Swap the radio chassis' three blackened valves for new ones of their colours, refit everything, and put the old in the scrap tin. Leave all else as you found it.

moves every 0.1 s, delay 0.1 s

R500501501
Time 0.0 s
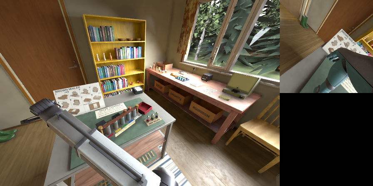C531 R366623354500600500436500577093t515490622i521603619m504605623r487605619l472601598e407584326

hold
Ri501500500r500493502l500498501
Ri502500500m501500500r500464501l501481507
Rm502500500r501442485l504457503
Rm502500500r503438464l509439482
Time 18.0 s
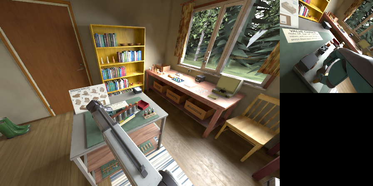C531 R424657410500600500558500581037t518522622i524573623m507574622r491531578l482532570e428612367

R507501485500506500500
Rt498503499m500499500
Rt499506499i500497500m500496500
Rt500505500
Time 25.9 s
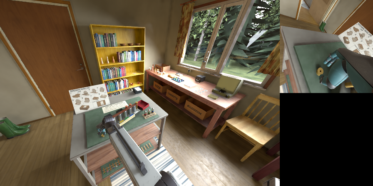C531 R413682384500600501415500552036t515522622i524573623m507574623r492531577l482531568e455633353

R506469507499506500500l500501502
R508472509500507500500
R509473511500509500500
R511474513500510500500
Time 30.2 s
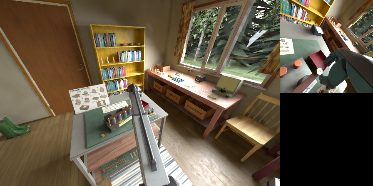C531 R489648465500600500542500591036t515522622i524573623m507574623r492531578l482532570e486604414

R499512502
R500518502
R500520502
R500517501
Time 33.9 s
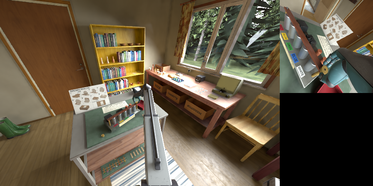C531 R489657466500600501406499534032t518524622i523571622m505572622r492529572l483530562e517612435

Rt499501501i500500501l500501503
R496501502500505500500r500500503l500502506
R493501506500509500500m501499500r500500502
R493501511500511500500l500501502
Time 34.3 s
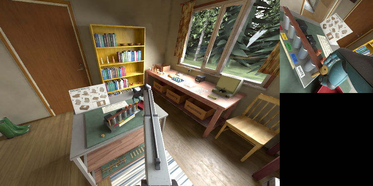C531 R488658466500600500407500537038t515521622i523574623m506574622r491531577l483531567e516612434

R495501515500511500500l500501502
R493502515500511500500t500504499
R488502512500511500500t500506499
R485502506500511500500t502508499l500500501
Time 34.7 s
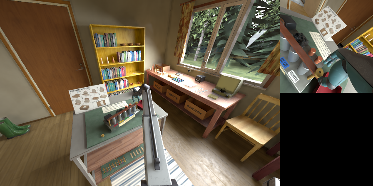C531 R486657471500600500415500552042t513516623i523573623m506573622r491531579l482532570e513612436

R485501500501511500500t505509499
R488501493501511500500t509509499
R491501488500511500500t510504499
R499502486500511500500t508499500
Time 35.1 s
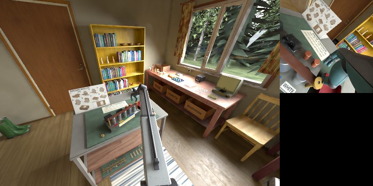C531 R481657472500600500424500565031t511527621i523573623m506573622r491531579l482532570e506612432

R506502487500511500500t505496501
R512501491500511500500t499496501
R515501497500511500500t497495501
R516501503500511500500t496496501
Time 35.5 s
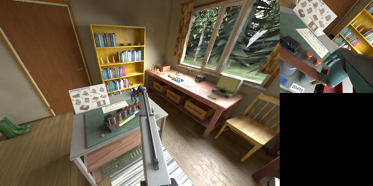C531 R483657467500600500436500577033t519526621i523573623m506573622r491531579l482532570e506612424

R516501509500511499500t495496501
R512501514500510499500t493498500
R506502517500510500500t492502500
R498502517501511500500t495505499
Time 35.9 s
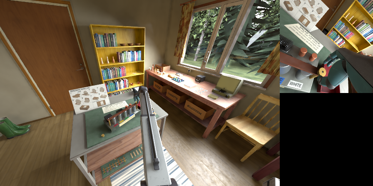C531 R489657470500600500449500586041t517517623i523573623m506573622r491531579l482532570e508612423

R492502514501511500500t498507499
R488502509500511500500t501508499
R486502503500510500500t504507500
R487501496500510500500t507505500
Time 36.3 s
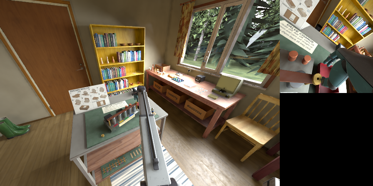C531 R487657475500600500464500593038t507520621i523573623m506573622r491531579l482532570e503612426

R490501490500511500500t510501501
R496502486500511499500t510495501
R503502485500511499500t507491502
R510502487500511500500t503490502
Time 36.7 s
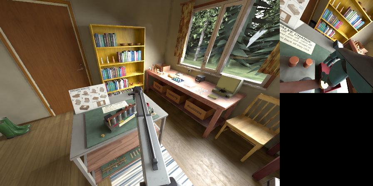C531 R484657472500600500479500598027t516531620i523573623m506573622r491531579l482532570e497612421

R514502492500511500500t499490502
R516502499500511500500t497492501
R517501504500511500500t495494501
R514501510500511500500t494498500
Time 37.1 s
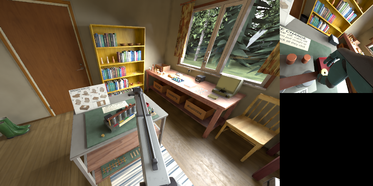C531 R489657468500600500497500600039t521519622i523573623m506573622r491531579l482532570e498612416

R509501514500511500500t494502500
R502502515500510499500t496505499
R495502514500510499500t499508499
R489502510500511500500t502510499
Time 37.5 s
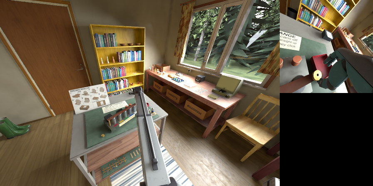C531 R494657473500600500513500599045t511513623i523573623m506573622r491531579l482532570e497612421

R485502505500511500500t507510500
R484502497500511500500t510506500
R487502491500511500500t511499501
R492502486500511500500t509493502
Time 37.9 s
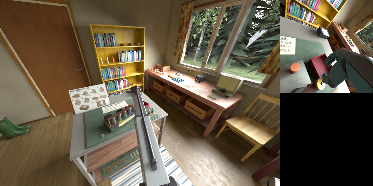C531 R489657475500600500529500596027t510531620i523573623m506573622r491531579l482532570e490612423

R499502484500511500500t505489503
R506502484500511500500t501488503
R511502488500511500500t497489502
R516502494500510500500t494491501
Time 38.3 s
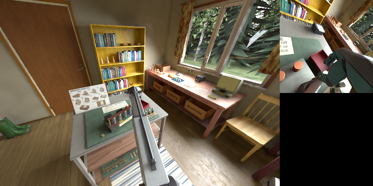C531 R489657469500600500545500590033t523525622i523573623m506573622r491531579l482532570e486612418

R517502500499510499500t493495500
R514502506499511499500t495500500
R510502511500511500500t496503500
R504501514500511500500t499505499
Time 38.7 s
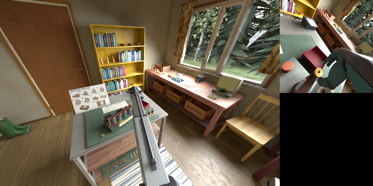C531 R496657468500600500559500581043t515515623i523573623m506573622r491531579l482532570e488612420

R498501513500511500500t502506499
R491502510500511500500t506506499
R486502506500511500500t509504500
R484502499500511500500t509497501
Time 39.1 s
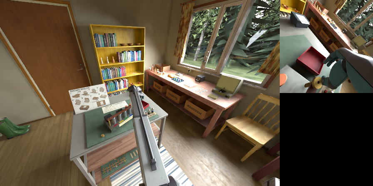C531 R496657473500600500571500570033t509526620i523573623m506573622r491531579l482532570e484612427

R484503494500511500500t506493502
R486503494500511500500t502489503
R488503496500510500500t498490503
R493502487500510500500t497497501
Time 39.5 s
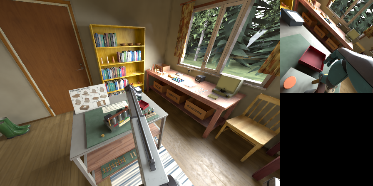C531 R490657472500600500582500557035t519524622i523573623m506573622r491531579l482532570e477612429

R498501478499510500500t497500500
R499501483499506500500t497502499
R499501494t499504499i500494499
Rt499506500i500491500m500496501
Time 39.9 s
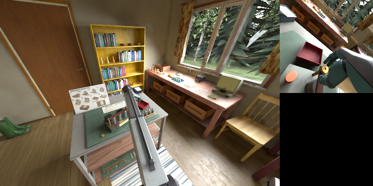C531 R489657465500600500589500546038t516521622i523573623m506573622r491531579l482532570e473612425

Rt500505500
Rt500504500i500499500m500496500
Rt500505500i500501500m500494500
Rm500494500
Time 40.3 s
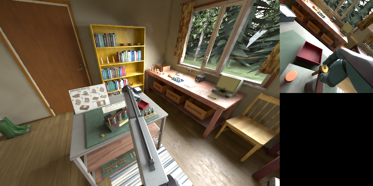C531 R489657465500600500589500546027t515526622i524568624m506569623r491531579l482532570e473612425

Rt500504500i500500499m500495500
Rt500505500m500500499
Rt500505500m500501499
Rt500502500
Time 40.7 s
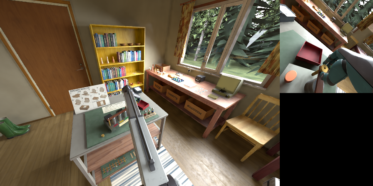C531 R489657465500600500589500546021t515531622i524568623m506566623r491531579l482532570e473612425

Rt500504498i500496500m500494499r500500498l501500500
Rt501509496i499492499m499490497r500499496l501499497
Rt502514494i499490498m499488496l501499496
Rt502515494r500499496l502499496
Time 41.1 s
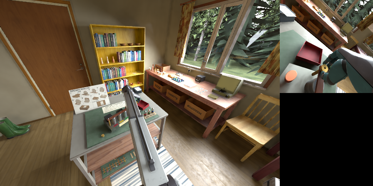C531 R489657465500600500589500546019t515533622i524568623m506565623r491531578l482532569e473612425

Ri499491498m500491497r500499496l502499496
Rt502515494r500499496l501500496
Rm500491497r500499496l501499496
Rt502515494r500499496l501499496
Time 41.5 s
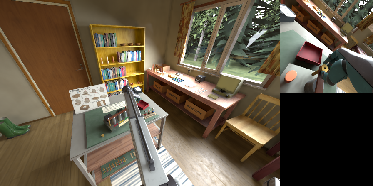C531 R489657465500600500589500546017t515533621i524567623m506564623r491530573l484531564e473612425

Ri498490498m500490496r500499496l501500496
R500501501500497500500r500499496
R500501501500479500500r500499496
R500501500500458500500r500500496l500500499
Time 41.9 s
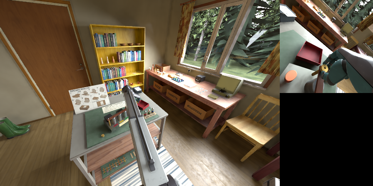C531 R489657465500600500588500548017t515533621i523567623m506564623r492529569l484530559e473612425

R500501499500448500500
R500500500501448500500
R499499500501465500500r500500497l500501500
R499499500501484501500
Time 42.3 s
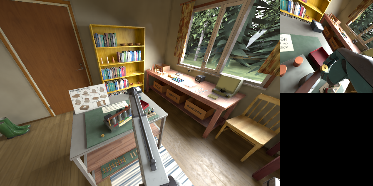C531 R489657465501600499537500593017t515533621i523567623m506564623r492529567l484530557e487612414

R499499500500491501500
R499498500500492501500
R499498500500493500500r500500497
R499499500500495500500
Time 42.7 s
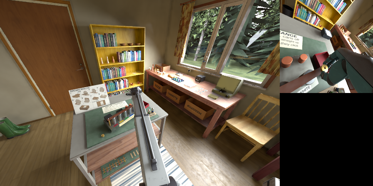C531 R489656465500600500517500598017t515533621i523567623m506564623r492528565l483531557e492611412

hold
hold
hold
hold
hold
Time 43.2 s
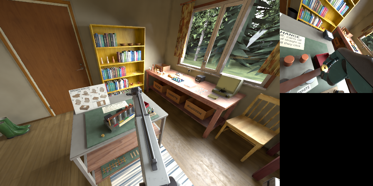C531 R489655465500600500513500599017t516533621i523567623m506564623r492528564l483531556e493611412

hold
R501501501
hold
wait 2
R500497500t500516495m499491497
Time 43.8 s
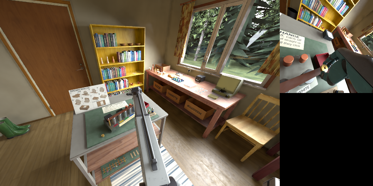C531 R489655465500600500513500599017t516533621i523567623m506564623r492528564l483531556e494611413

R500492500500499500500
R500487498
R502486495500498500500
R504491490500496500500
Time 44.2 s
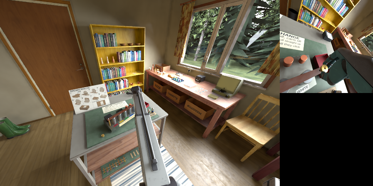C531 R489651464500600500512500599017t514533622i523566623m505564623r492528564l483531556e494608412

R505500486500494500500
R506508483500490500500
R507514482499487500500
R508517482499485500500
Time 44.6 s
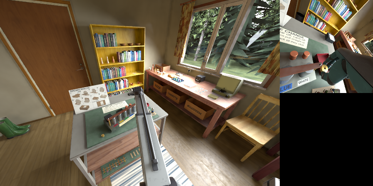C531 R492651458500600500499500600017t514533622i523566623m505564623r492528564l483531556e498607406

R508519482500483500500
R507520482500482501500
R507520482500482501500
R507519482499482500500
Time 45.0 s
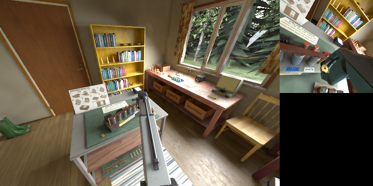C531 R495659450500600500474499597017t514533622i523566623m505564623r492528564l483531556e507613400

R507520482499483500500
R506520482500483500500
R507520482500482500500
R507522483499482500500
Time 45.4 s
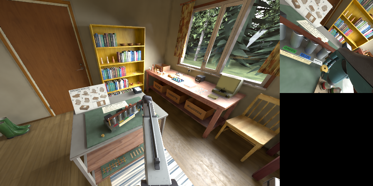C531 R498667441500600501449499586017t514533622i523566623m505564623r492528564l483531556e515620395

R507522485499482500500
R505523486499483500500
R505525487499484500500
R504528489500487500500
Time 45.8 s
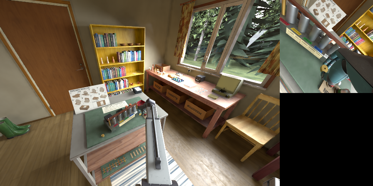C531 R500677434500600500428500570017t514533622i523566623m505564623r492528564l483531556e521627393

R503529492500491500500
R502527496499495499500
R501523499
R500517500
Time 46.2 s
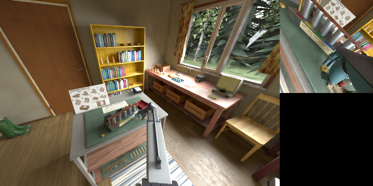C531 R502688431500600500420500561017t514533622i523566623m505564623r492528564l483531556e525637393

R499512500500500500500
hold
hold
hold
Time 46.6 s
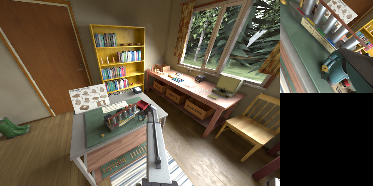C531 R502692431500600500420500560017t514533622i523566623m505564623r492528564l483531556e524641393

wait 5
Rt501508497i500495499m500496498r500500499l500500501
R499502501500499500500t500501500i500501500m500500499r500500501l501500500
Rt500499500m500501500r499500500l501500500
Rr500500499l501500500
Rt500499500i500501500m500501500r500500499l499500500
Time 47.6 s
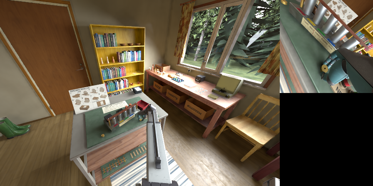C531 R501692431500600500420500560020t514532622i523568623m505565623r492528565l484531556e524641393

Rt500499500
Rt500494500i500505500m500505500r500500501l500500501
Rt500488500i500508500m500508500r500501506l500500506
Rt501487500i500506500l500500509
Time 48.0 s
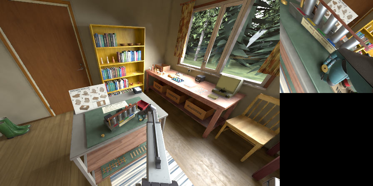C531 R501692431500600500420500560026t514529622i523571623m506569623r492528565l483531556e524641393

R500500500t501489500m501503500r500500506l500500510
R500495500t501497500i500499500r499502507l500500504
R500489501t500504500i500498500m501498500r499502507l500501507
R498481501t500503500i500499500m500499500
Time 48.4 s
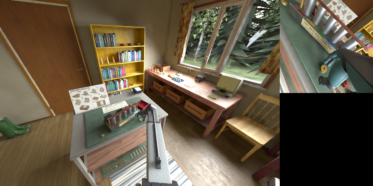C531 R501690431500600500420500560041t515518622i523575623m506573623r492530575l482531565e524640393

R496475501500501500500t500508499i500497500m500496499r500501501l500501503
R493472501t500501500i500498500m500499500r500501500l500501502
R490473501500502501500t500503500m500498500r500500499
R486475501500502501500t500499500i500499500m500501500
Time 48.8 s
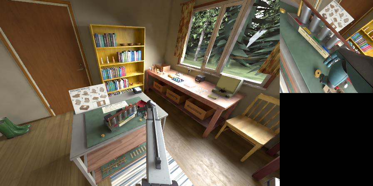C531 R499678431500600500421500561033t515524622i523572623m506571623r491532578l482532570e523631393

R483475501500502500500m500501500
R480477501500503500500
R478478502500503501500
R475479502500503501500
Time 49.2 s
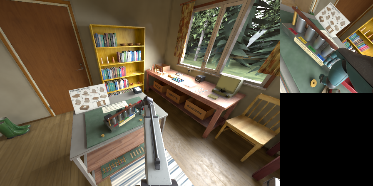C531 R492667432500600500423500564034t515523621i523572623m506571623r491532578l482532570e517622392

R471480502500503501500
R468481502501503500500
R465482502501503500500
R464483502500503501500
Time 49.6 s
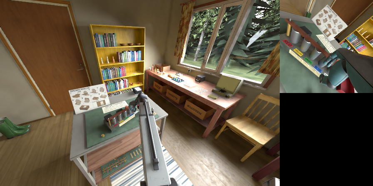C531 R479658432500600501426499568034t515523621i523572623m506572623r491532578l482532570e507614392

R464485502500503501500
R463486502501503501500
R463488502
R472492501500501500500
